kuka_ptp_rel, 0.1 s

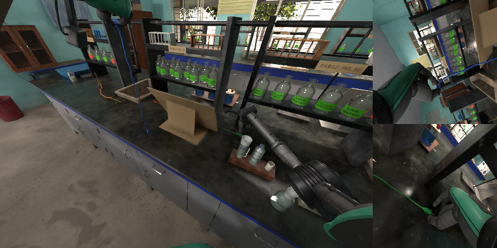R joints 41 31 -23 64 8 -72 47, 608 -427 45, -6 -7 -100, 76 -65 0, 15, tips 15 25 124, 15 68 126, 6 43 75, -10 40 66, -22 39 60. L joints 86 34 -42 103 46 -77 -42, 582 123 557, 88 33 -36, -35 94 0, 1, tips 16 -35 124, 17 -57 126, 7 -45 63, -10 -43 56, -21 -42 51. Torso joints 369. Base. Head -8 38. Camera 96 -12 558, 77 -11 -63, -14 -99 0

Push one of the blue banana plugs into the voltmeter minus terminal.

R: GRIP(15.4)
L: PTP_REL {A1 0.14, A2 0.08, A3 0.29, A4 -0.41, A5 0.45, A6 0.40, A7 -0.73}
L: GRIP(0.0)
